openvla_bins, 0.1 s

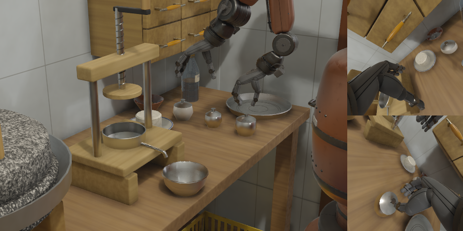R 228 -41 1583, 1 93 36, -98 -7 20, 27, tips 13 20 104, 18 59 105, 3 59 105, -10 60 102. L 67 -119 1467, 1 93 36, 95 11 -29, 81, tips 13 10 103, 18 -89 104, 3 -89 105, -11 -90 102. Camera 647, -1 -93 -36

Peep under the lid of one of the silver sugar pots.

128 132 130 128 128 128 85 128 128 128 128 128 128 128 128 128 128 128 128 128 128 128 128 128 128 255 128 128 128 128 128 128 128 128 128 128 128 128
